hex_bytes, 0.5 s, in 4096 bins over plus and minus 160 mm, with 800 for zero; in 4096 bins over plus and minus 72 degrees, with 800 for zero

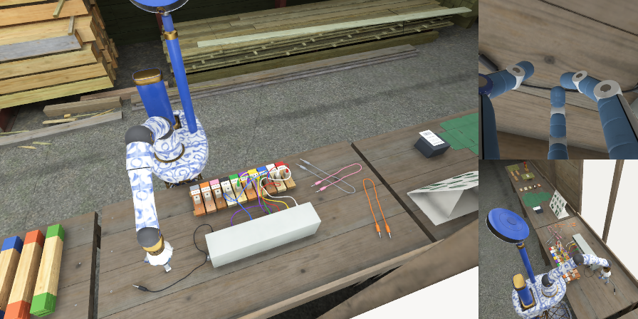R -323 1010 305, -3 100 -3, 100 4 9, 25, tips 0 -39 147, 10 6 146, -10 5 146. Base. Camera 1092, -2 77 64, 100 3 0

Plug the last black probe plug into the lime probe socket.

6825E88519428F8410D16800800800800800800800800800800800800
